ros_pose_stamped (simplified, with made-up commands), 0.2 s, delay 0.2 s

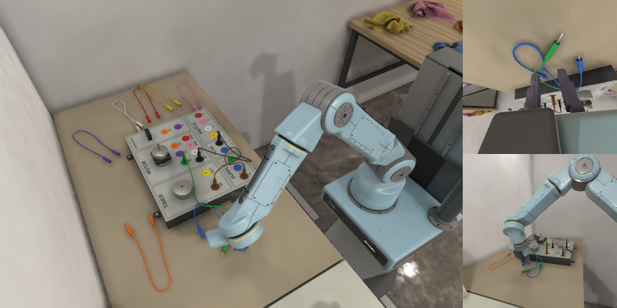R 576 -47 65, -10 -36 -93, 97 -26 0, 26. Base. Camera 795 353 918, -32 -59 -74, -87 49 -2
pose: {position: {x: 0.5762, y: -0.0467, z: 0.0651}, orientation: {x: 0.778, y: 0.600, z: -0.151, w: 0.113}}
gripper: {position: 0.0260}
base: {forward: 0.0000, left: 0.0000, turn_left: 0.000}

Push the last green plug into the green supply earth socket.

pose: {position: {x: 0.5783, y: -0.0477, z: 0.0643}, orientation: {x: 0.826, y: 0.526, z: -0.171, w: 0.108}}
gripper: {position: 0.0220}
base: {forward: 0.0000, left: 0.0001, turn_left: 0.000}
